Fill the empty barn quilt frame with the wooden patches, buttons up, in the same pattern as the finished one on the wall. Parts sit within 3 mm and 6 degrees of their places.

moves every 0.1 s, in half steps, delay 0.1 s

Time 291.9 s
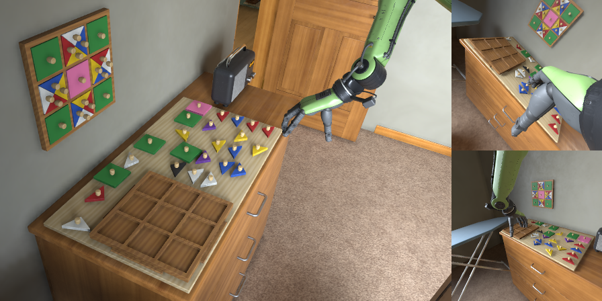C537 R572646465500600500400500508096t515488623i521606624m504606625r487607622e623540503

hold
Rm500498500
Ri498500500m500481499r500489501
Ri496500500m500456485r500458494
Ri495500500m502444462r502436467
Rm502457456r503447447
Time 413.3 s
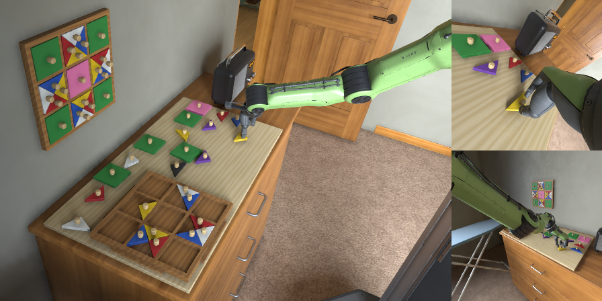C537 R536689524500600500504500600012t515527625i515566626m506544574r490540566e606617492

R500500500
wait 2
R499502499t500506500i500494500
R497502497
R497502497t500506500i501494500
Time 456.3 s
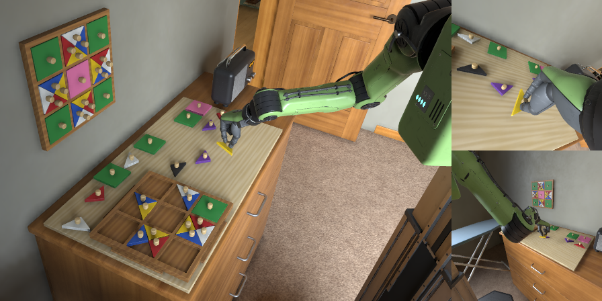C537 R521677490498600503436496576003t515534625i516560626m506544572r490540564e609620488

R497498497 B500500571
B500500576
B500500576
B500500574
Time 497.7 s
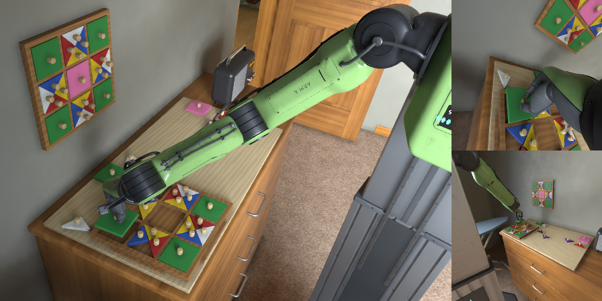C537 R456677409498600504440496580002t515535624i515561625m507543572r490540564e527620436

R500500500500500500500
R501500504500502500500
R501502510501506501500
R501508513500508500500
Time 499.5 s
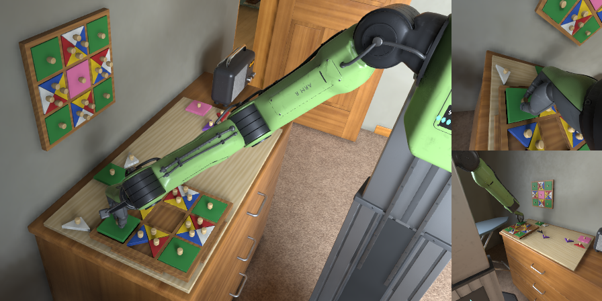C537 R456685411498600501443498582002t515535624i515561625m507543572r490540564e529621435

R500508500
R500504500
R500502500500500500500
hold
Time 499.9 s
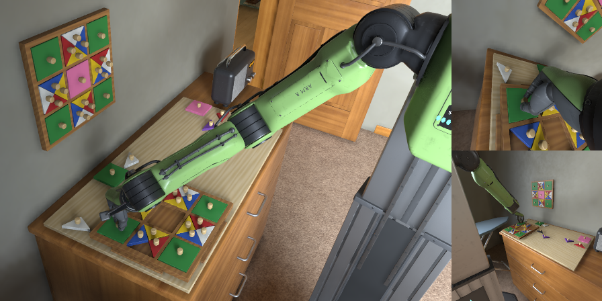C537 R456687411498600500443499582002t515535624i515561625m507543572r490540564e529622435

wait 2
R501498499t500501500i500499500
Rt500499500i500499500
R500496500t500498500i500502500
R500494500t500497500i500503500
R500486500501500501500t500496500i500505500
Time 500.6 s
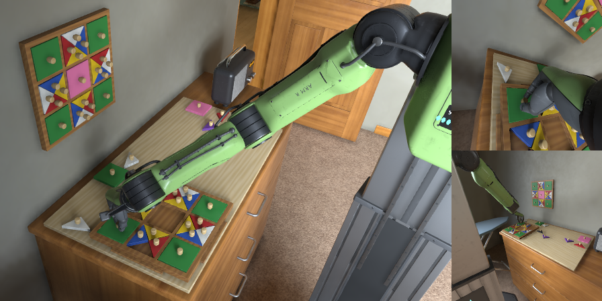C537 R456687411498600500443499582003t515534625i515561625m507543572r490540564e529622435

R499478499t500494500m500500501r500500501
R482466493504490501500
R461462486503478500500r500500502
R442474481503468500500m499500501
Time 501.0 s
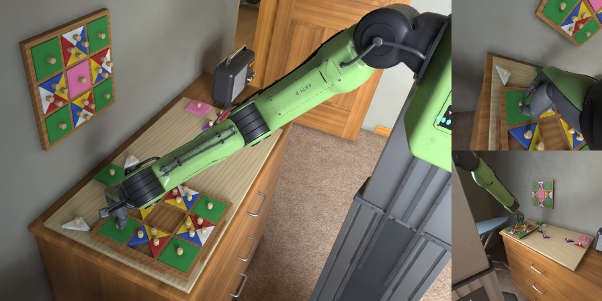C537 R454682410497600502439497580012t515528625i516566625m507543573r490540565e527620435

R434490478501464499500
R432498480500462500500
R436500481501462501500
R445500487503466503500
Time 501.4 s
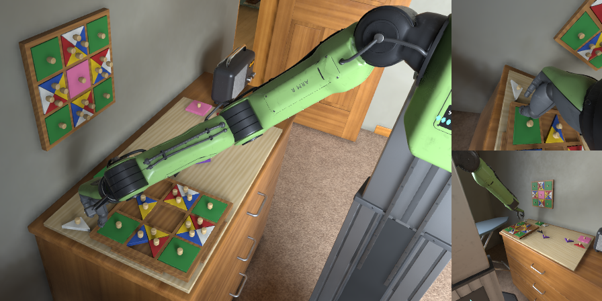C537 R442680406498600502424497564012t515527624i516566626m506543574r490540566e523618431

R456498490501474504500
R472498494500482503500
R484500496501490501500
R493500499
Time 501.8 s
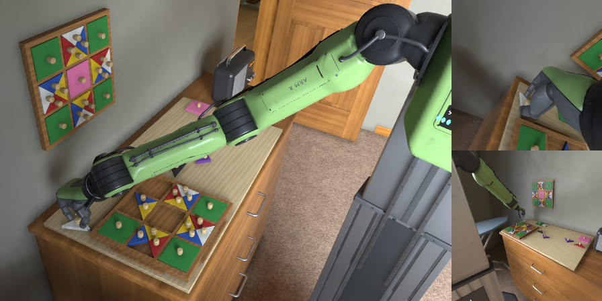C537 R432680404496600502413495548012t515527624i516566626m506543574r490540566e520616428

R499500499500498500500
hold
hold
hold
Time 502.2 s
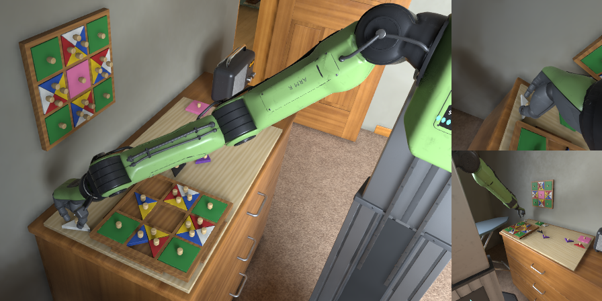C537 R432680404496600503411495546012t515527624i516566626m506543574r490540566e519615427

hold
B500500496
B500500483
R500500503 B500500464
R500500506 B500500447
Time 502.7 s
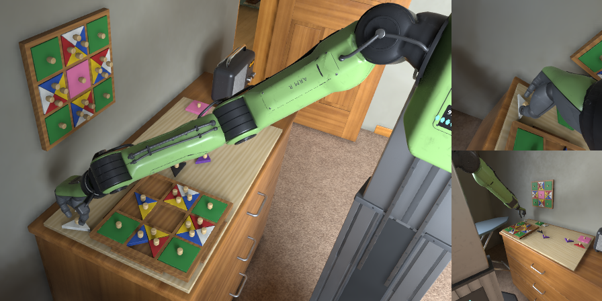C537 R432680409496600503413495549012t515527624i516566626m506543574r490540566e520615429

B500500436
R500500503499500501500 B500500433
B500500435
B500500445
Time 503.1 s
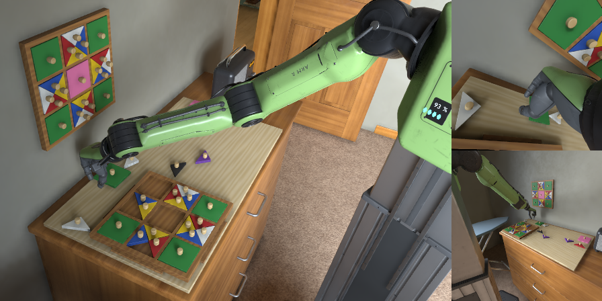C537 R436680444496600504423494564012t515527624i516566626m506543574r490540566e525615446

B500500459
B500500478
R500498497
R500498494
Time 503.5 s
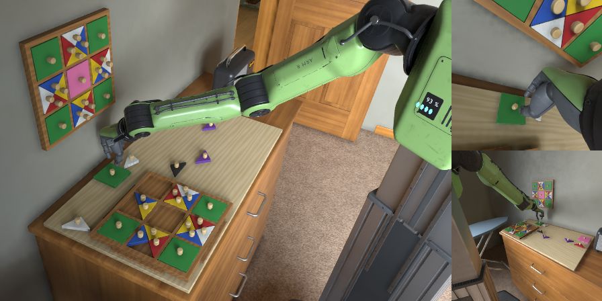C537 R441680463496600504430494571012t515527624i516566626m506543574r490540566e531615458

hold
hold
hold
R500502500
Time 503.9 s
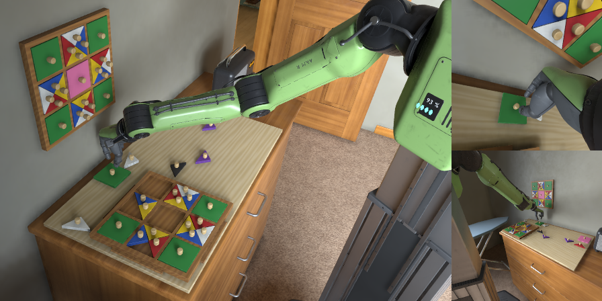C537 R440680461496600504430494571012t515527624i516566626m506543574r490540566e531615457

R499510499500498500500
R499520496499496499500
R499532496496494499500
R497540494496494499500
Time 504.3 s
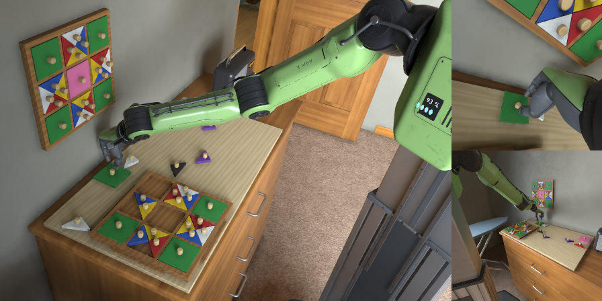C537 R440682461497600503428496569012t515527624i516566626m506543574r490540566e531616456

R499534496496494499500
R499522499
R500510500
R501504501500498500500
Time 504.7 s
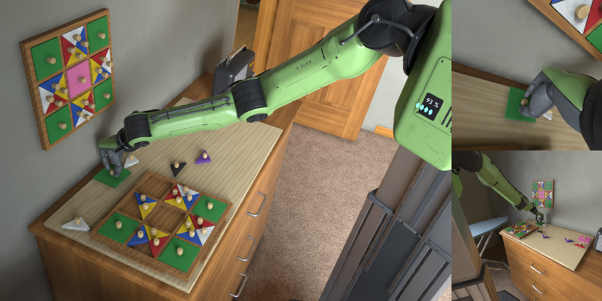C537 R440689460497600500426498567012t515527624i516566626m506543574r490540566e530616453

hold
hold
hold
R500502500t501506500i500495500
R500504503
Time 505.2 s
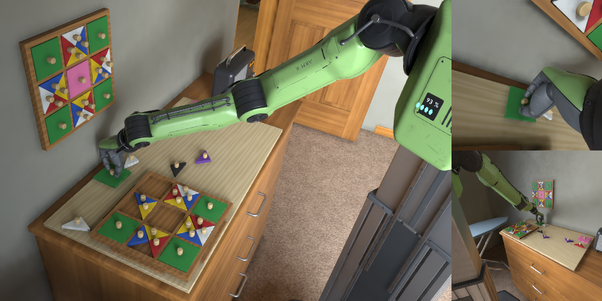C537 R440689461497600501425498567012t515527624i516566626m506543574r490540566e530616453

Rt500505500i500495500
Rt500505500i500494500
Rt499504500i500495500
Rt500505500
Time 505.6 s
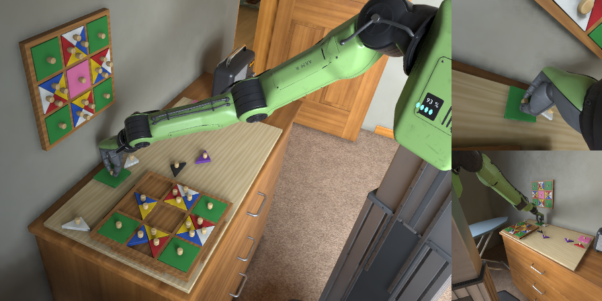C537 R440690461497600500425498567003t515533625i516560626m506543574r490540566e529616453

Rt500502499
R501498501i501497499m500500499r500500499
R501490501501502501500m500500498r500500498
R501478499
R503458497506502503500
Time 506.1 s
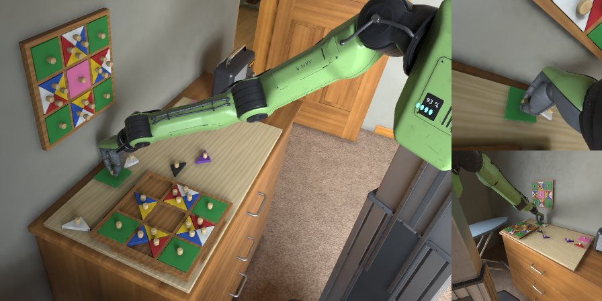C537 R440688461497600501426497567003t515533625i516559626m506543573r490540565e530616454

R511444494508502503500
R535450488508500503500
R561468479506498503500
R584486474503498503500
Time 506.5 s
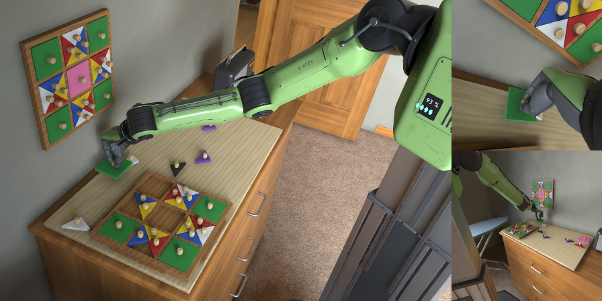C537 R443679460495600505426493567003t515533624i516559626m506543572r490540564e534617460

R594496470500496503500
R595502468497496500500
R589504471497496497500
R571510478497498497500
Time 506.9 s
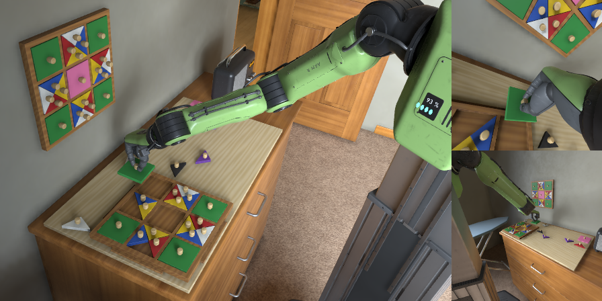C537 R461677455493600506425491565003t515533624i516559626m506543572r490540564e548618472

R552516482494498497500
R528520489
R513518493497498497500
R503512497
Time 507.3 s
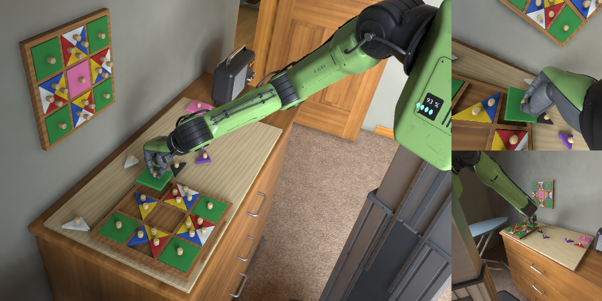C537 R472679451494600503424493565003t515533624i516559626m506543572r490540564e555619476

R500506497
hold
hold
hold
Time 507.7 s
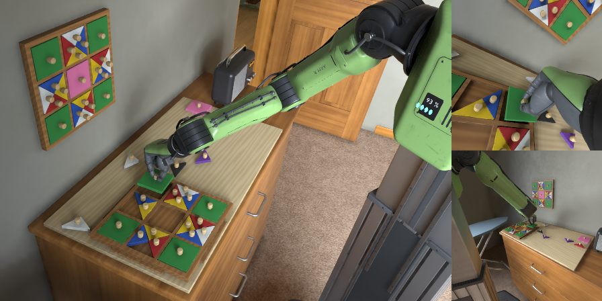C537 R473681451495600503423495564003t515533624i516559626m506543572r490540564e555620475

R499504499499504499500
R497508497497506500500
R497512497496506499500
R497514497496506499500
R499518499
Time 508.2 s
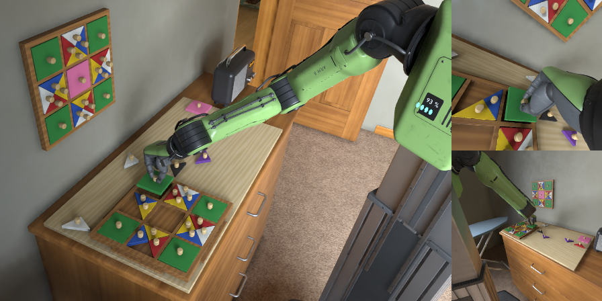C537 R472683451496600501425496566003t515533624i516559626m506543572r490540564e555620474

R500518500499502499500
R500516500499500499500
R499510499
R500506500
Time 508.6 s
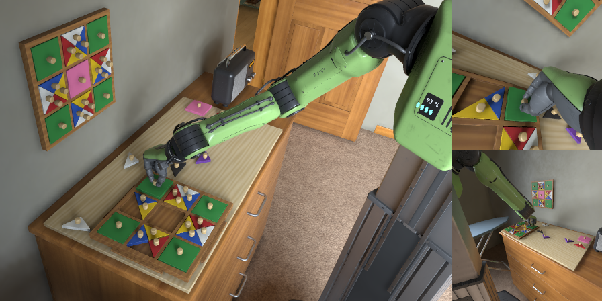C537 R472686450497600499427498568003t515533624i516559626m506543572r490540564e554622472

R500502500500500500500
hold
hold
hold
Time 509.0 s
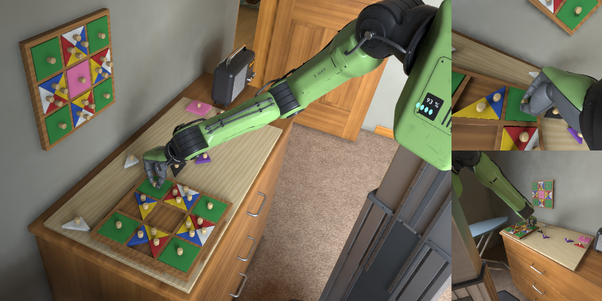C537 R472687451497600499427499568003t515533624i516559626m506543572r490540564e554622471

Rt501501500i500499500
Rt500499500i500499500
R500498500t500498500i500502500
R500496500t500497500i500503500
R501488499501500501500t500496500i500505500
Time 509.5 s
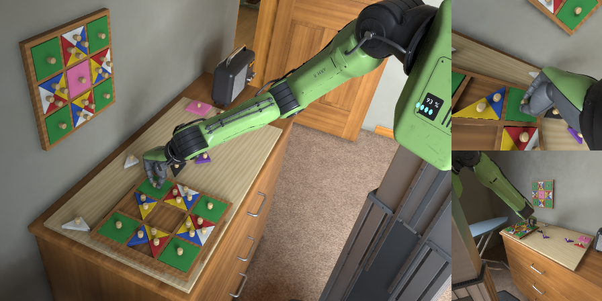C537 R472687451497600499427498568005t515531625i516559626m506543572r490540564e554622471

R499478501503502503500t500495500i499507500m500500501r500500501
R483468514506508503500t500497500
R464464529508516503500m500500502r500500502
R444474549507526501500
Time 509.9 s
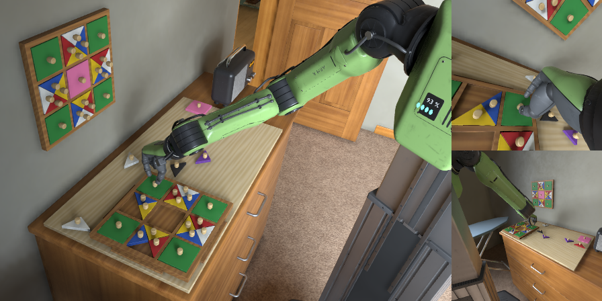C537 R470682452495600502429495570013t515527625i516566626m506543573r490540565e553621473

R434490565506534500500
R434498573503538500500
R444498572501538499500
R457496568501536499500
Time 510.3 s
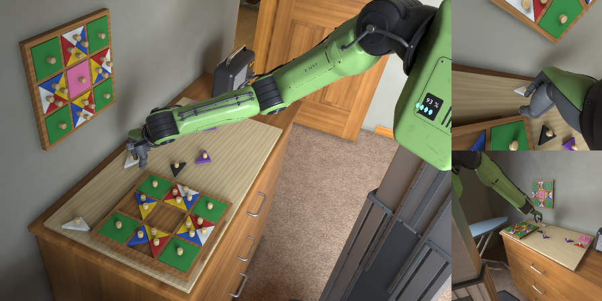C537 R457680465496600506448493585013t515527625i515567626m506543574r490540566e542618467

R467496561499534499500
R478496549499530499500
R488498537499524499500
R496498524499516499500
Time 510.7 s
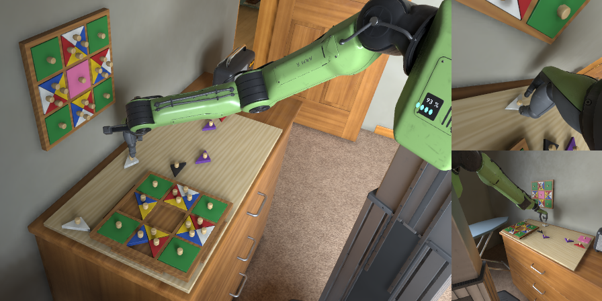C537 R451680476500600505468495595013t515527625i515567626m506543574r490540566e531614460

R498498516499510499500
hold
R501498504
hold
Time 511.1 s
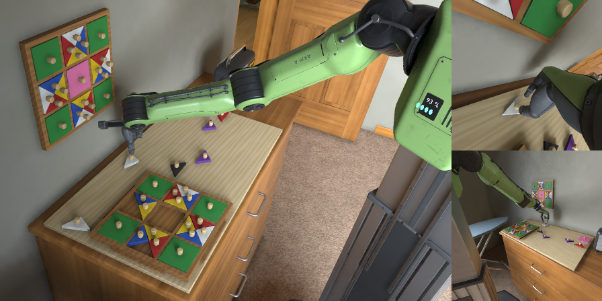C537 R450680479501600505474496597013t515527625i515567626m506543574r490540566e528612458

hold
hold
R501500499500500500500
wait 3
R501510499500498500500
R501520499497496500500
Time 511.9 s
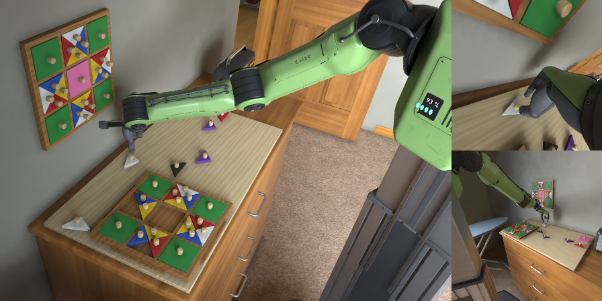C537 R450680479501600505474495596013t515527625i515567626m506543574r490540566e528612458

R501534499496496501500
R500540500494494503500
R500536500496494501500
R500522500497496500500
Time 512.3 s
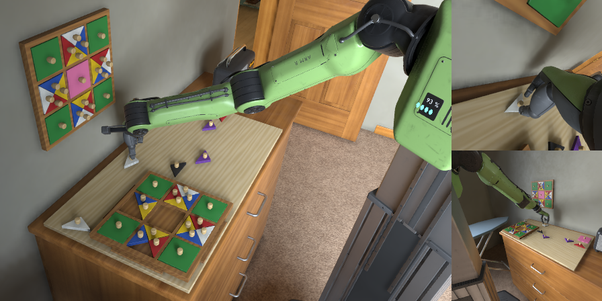C537 R450686479500600502471498596013t515527625i515567626m506543574r490540566e528613457

R500510500
hold
R500500500500500500500
hold
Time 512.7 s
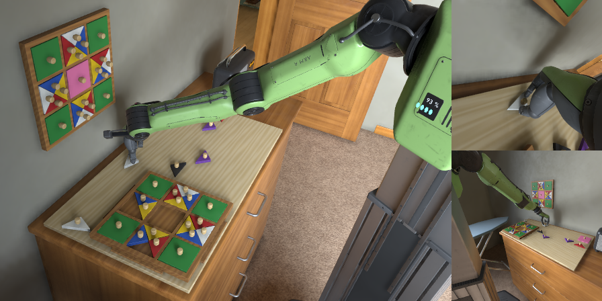C537 R450689479500600501469499595013t515527625i515567626m506543574r490540566e528613455

hold
R500502500t500507500i500493500
R500504500
Ri500492500
R499500499t500506499i501492499
R499500499500500500500i501492499
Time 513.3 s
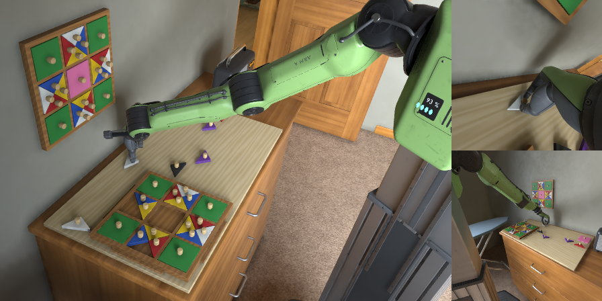C537 R450689479500600500470500595004t515533625i515560626m506543574r490540566e527613455

Rt501503499i501495499
Rm500500499r500500499
R500498500m500500498r500500498
R500490500503500500500t500503499
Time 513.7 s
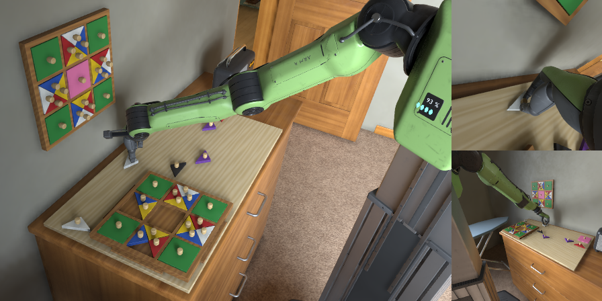C537 R450689479500600500470500595003t515533625i516558626m506543574r490540566e527613455

R501476499
R504454493507506499500
R510438485507514499500
R520448469504524501500
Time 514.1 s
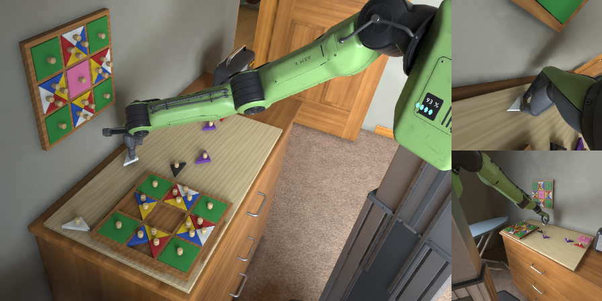C537 R450685479500600503471497596003t515532624i516558626m506543572r490540564e529613457

R531474458500532500500
R537492452497536500500
R539498451497538500500
R539498454499536501500
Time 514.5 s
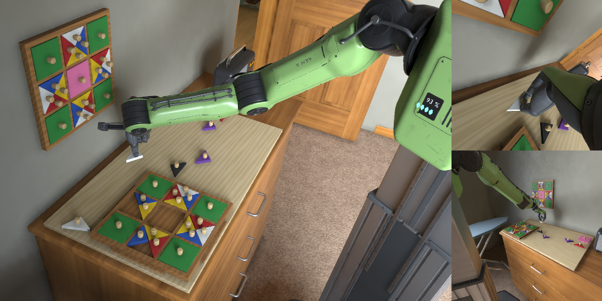C537 R456678471500600504491496599003t515532624i516558626m506543572r490540564e530614457

R537500455499534501500
R533500462500530500500
R529500469500524500500
R519498479501516499500
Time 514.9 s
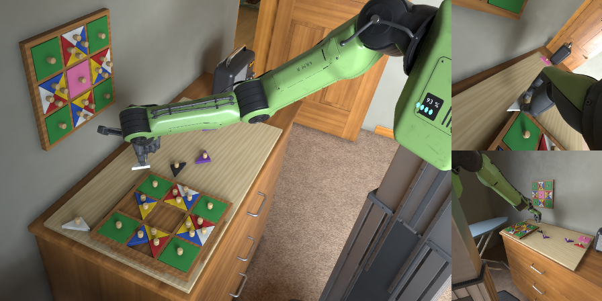C537 R463678462500600503515497599003t515532624i516558626m506543572r490540564e531617453

R511500489500510500500
R506500494500504500500
hold
hold
